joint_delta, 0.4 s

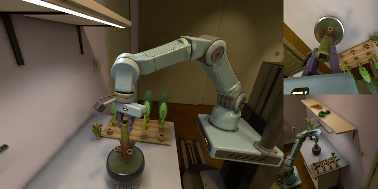R joints -41 44 -14 64 -4 77 114, 590 386 1034, 7 17 -98, 94 -35 0, 29. Torso joints 500. Base. Camera 470 763 1313, 13 -91 -38, -99 -15 3

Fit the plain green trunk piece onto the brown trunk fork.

R497505498508502484506472 B500500500
